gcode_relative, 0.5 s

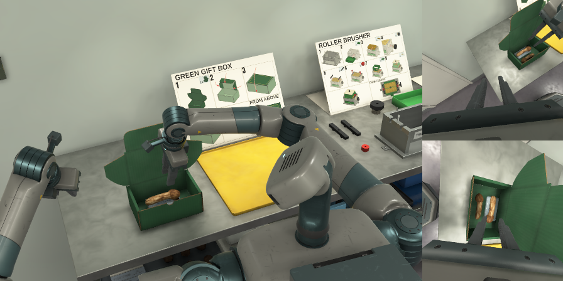R 620 211 984, 34 11 -94, 93 12 35, 35. L 465 503 1123, 62 -10 -78, -29 -95 -10, 34. Base. Camera -633 371 1947, 81 -20 -56, -26 -96 -5

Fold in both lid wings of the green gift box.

T1 G91 G1 X26.8 Y-77.3 Z66.9 A3.5 B12.4 C2.3 S34.6
T2 G91 G1 X37.8 Y-27.2 Z-6.6 A3.7 B5.7 C-18.5 S34.1
